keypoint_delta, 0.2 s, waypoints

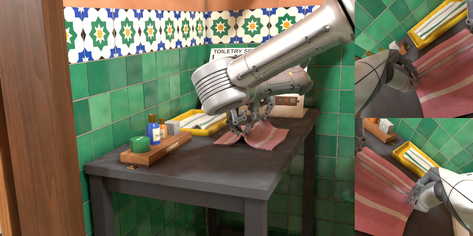R 282 321 1377, 0 100 0, -90 0 44, 1, tips 18 46 131, 21 64 136, 6 63 134, -12 47 60. L 194 321 1202, 0 100 0, 89 0 -45, 2, tips 19 -49 131, 26 -67 135, 5 -66 134, -11 -46 60. Base. Camera 1186, -1 22 98, 100 4 0

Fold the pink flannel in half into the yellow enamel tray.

R491426529496500502504500498t504531483i500474489m500485492r500499500 L492426528496501503504501499t503470482i497520492m501516492r500501500 B500499500
